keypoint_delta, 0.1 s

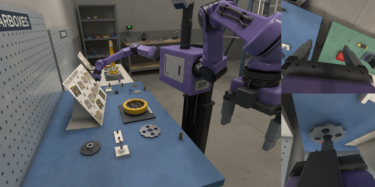R -433 488 1245, -38 85 -38, 70 0 -71, 0. L 244 244 310, 0 100 0, 43 0 -90, 94. Base. Camera 514, -1 41 91, 100 3 0

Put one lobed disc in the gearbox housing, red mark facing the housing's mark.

R500503500486500514514500485 L501500500 B500500500
